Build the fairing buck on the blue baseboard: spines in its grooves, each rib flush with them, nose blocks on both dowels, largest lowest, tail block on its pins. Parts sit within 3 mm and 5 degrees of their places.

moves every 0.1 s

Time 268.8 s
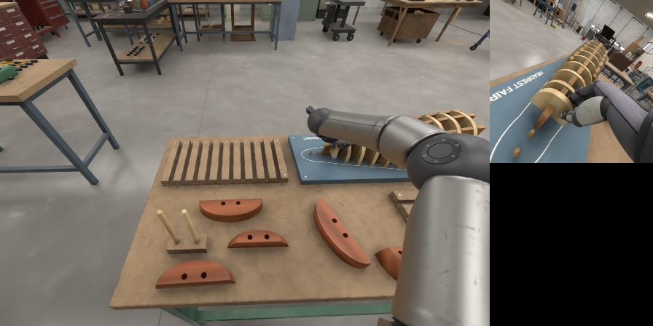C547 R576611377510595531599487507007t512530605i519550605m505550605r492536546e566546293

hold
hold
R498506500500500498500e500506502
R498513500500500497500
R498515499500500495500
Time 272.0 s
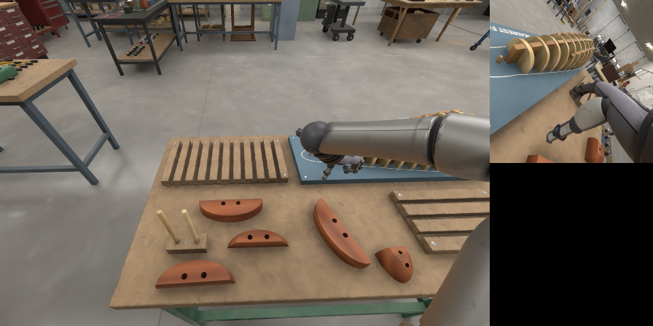C547 R566606340516599501596484523078t513493604i520584605m506585605r492534555e574533279

R483500437481495499500e512491481
R483500438481495500500e511493482
R483502440481495500500e508494485
R484505443482495500500e506496489
R487512453485496500500
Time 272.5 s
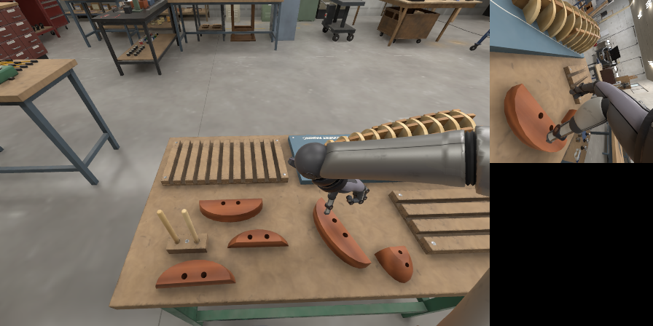C546 R560607314517596476594492534078t513493604i520584605m506585605r492534555e578529272

R491521468
R495522483495499500500
R497515493
hold
hold
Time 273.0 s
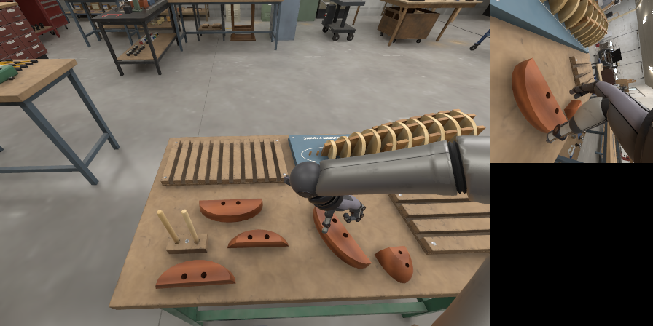C546 R558613308518594471593494536078t513493604i520584605m506585605r492534555e577530274

hold
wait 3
R500500501
hold
hold
hold
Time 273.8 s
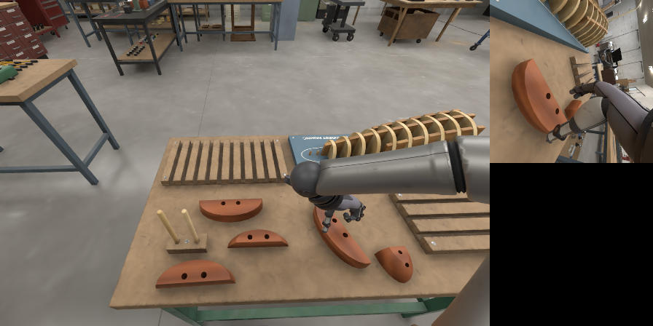C546 R558614308518594471593494536078t513493604i520584605m506585605r492534555e577531274

hold
R498510500501500499500
R498520501501501499500e495509514
R498528501500501499500e494513519
R498529501e494514518
R499526500e494513515
